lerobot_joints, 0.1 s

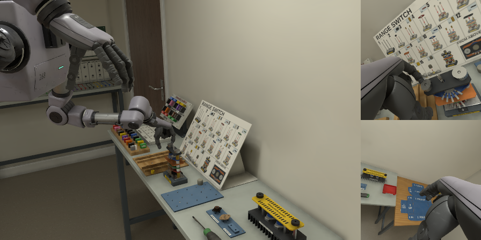R joints 33 99 135 -87 81 -135, 325 -309 598, 0 0 -100, 100 0 0, 96, tips 15 -12 123, 26 105 124, 5 106 125, -16 106 122, -40 102 103. L joints -24 16 115 -18 -69 60, 334 415 153, 1 3 -100, -68 -73 -3, 29, tips 15 -18 124, 24 -81 126, 5 -43 75, -11 -40 66, -27 -37 59. Torso joints 768. Base. Camera 550 -956 752, -10 94 -33, 100 9 -4
{"right_j1.pos": 32.7, "right_j2.pos": 98.8, "right_j3.pos": 134.7, "right_j4.pos": -86.8, "right_j5.pos": 80.8, "right_j6.pos": -135.3, "right_grip.pos": 100, "right_thumb_x.pos": 15.0, "right_thumb_y.pos": -12.0, "right_thumb_z.pos": 123.1, "right_index_x.pos": 25.9, "right_index_y.pos": 105.4, "right_index_z.pos": 124.4, "right_middle_x.pos": 5.0, "right_middle_y.pos": 106.3, "right_middle_z.pos": 125.3, "right_ring_x.pos": -16.1, "right_ring_y.pos": 106.2, "right_ring_z.pos": 121.7, "right_little_x.pos": -39.7, "right_little_y.pos": 102.0, "right_little_z.pos": 103.2, "left_j1.pos": -23.6, "left_j2.pos": 16.3, "left_j3.pos": 114.6, "left_j4.pos": -17.9, "left_j5.pos": -68.7, "left_j6.pos": 59.6, "left_grip.pos": 30, "left_thumb_x.pos": 14.9, "left_thumb_y.pos": -18.3, "left_thumb_z.pos": 124.4, "left_index_x.pos": 23.5, "left_index_y.pos": -80.6, "left_index_z.pos": 126.2, "left_middle_x.pos": 5.0, "left_middle_y.pos": -43.2, "left_middle_z.pos": 74.6, "left_ring_x.pos": -11.3, "left_ring_y.pos": -40.3, "left_ring_z.pos": 65.8, "left_little_x.pos": -26.9, "left_little_y.pos": -37.2, "left_little_z.pos": 59.5, "t1.pos": 768.4, "forward.pos": 0.0, "left.pos": 0.0, "turn_left.pos": 0.0}

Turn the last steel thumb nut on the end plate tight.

{"right_j1.pos": 33.3, "right_j2.pos": 97.9, "right_j3.pos": 134.5, "right_j4.pos": -87.0, "right_j5.pos": 81.9, "right_j6.pos": -135.5, "right_grip.pos": 100, "right_thumb_x.pos": 15.0, "right_thumb_y.pos": -12.0, "right_thumb_z.pos": 123.1, "right_index_x.pos": 25.9, "right_index_y.pos": 105.4, "right_index_z.pos": 124.4, "right_middle_x.pos": 5.0, "right_middle_y.pos": 106.3, "right_middle_z.pos": 125.3, "right_ring_x.pos": -16.1, "right_ring_y.pos": 106.2, "right_ring_z.pos": 121.7, "right_little_x.pos": -39.7, "right_little_y.pos": 102.0, "right_little_z.pos": 103.2, "left_j1.pos": -23.5, "left_j2.pos": 15.7, "left_j3.pos": 114.7, "left_j4.pos": -17.7, "left_j5.pos": -68.3, "left_j6.pos": 59.0, "left_grip.pos": 14, "left_thumb_x.pos": 14.7, "left_thumb_y.pos": -18.1, "left_thumb_z.pos": 124.4, "left_index_x.pos": 22.6, "left_index_y.pos": -68.0, "left_index_z.pos": 124.3, "left_middle_x.pos": 5.0, "left_middle_y.pos": -43.2, "left_middle_z.pos": 74.6, "left_ring_x.pos": -11.5, "left_ring_y.pos": -40.4, "left_ring_z.pos": 65.8, "left_little_x.pos": -27.2, "left_little_y.pos": -37.1, "left_little_z.pos": 59.6, "t1.pos": 768.4, "forward.pos": 0.0, "left.pos": 0.0, "turn_left.pos": 0.0}
